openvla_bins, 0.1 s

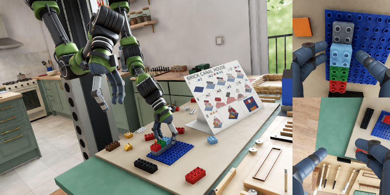R -102 14 613, 17 95 25, 41 -30 86, 45, tips 0 -32 145, 12 30 146, -12 31 146. L 85 181 906, 14 95 28, 69 11 -72, 46, tips 0 32 145, 12 -30 147, -12 -31 147. Base. Camera 467, -17 -95 -25

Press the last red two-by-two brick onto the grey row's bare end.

128 128 128 128 128 128 92 128 128 128 128 128 128 128 128 128 127 119 126 128 126 128 94 128 128 128 128 128 128 128 128 128 128 128 128
